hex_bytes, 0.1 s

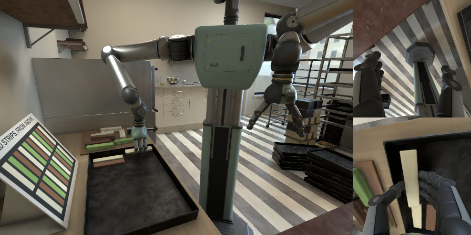R -192 430 901, -8 98 20, 38 21 -90, 28, tips 0 -24 144, 23 21 147, 0 22 146, -23 22 146. L 329 196 588, 0 100 0, -96 0 27, 126, tips 0 76 145, 23 -74 147, 0 -74 147, -23 -74 147. Base. Camera 472, 0 27 96, 100 -2 0

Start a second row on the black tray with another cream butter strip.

7FD82884080280580DE59800800800800800800800800800800800800800800800800800800000800800800800800800800800800800800800800800800
